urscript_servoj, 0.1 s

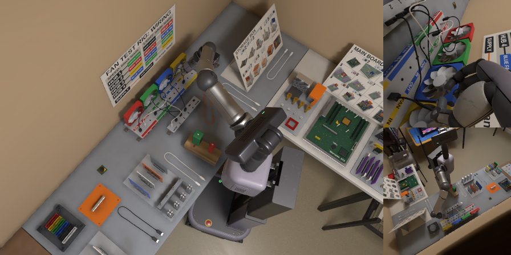R joints 113 23 -58 77 -88 83 19, 446 -491 972, 28 -18 -94, 54 84 0, 7, tips 14 26 90, 15 54 92, 5 36 62, -8 34 56. Torso joints 825. Base. Camera 221 376 2443, 7 -36 -93, -95 -30 5
servoj([1.9710, 0.4041, -1.0190, 1.3494, -1.5413, 1.4426, 0.3327])
rq_move(233)
set_thumb([0.014, 0.026, 0.090])
set_index([0.015, 0.054, 0.092])
set_middle([0.005, 0.036, 0.062])
set_ring([-0.008, 0.034, 0.056])
set_torso([0.825])
set_base([0.000, 0.000, 0.0000])

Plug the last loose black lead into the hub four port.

servoj([1.9715, 0.4022, -1.0183, 1.3519, -1.5403, 1.4416, 0.3304])
set_thumb([0.014, 0.025, 0.090])
set_index([0.014, 0.053, 0.091])
set_base([0.000, 0.001, 0.0045])
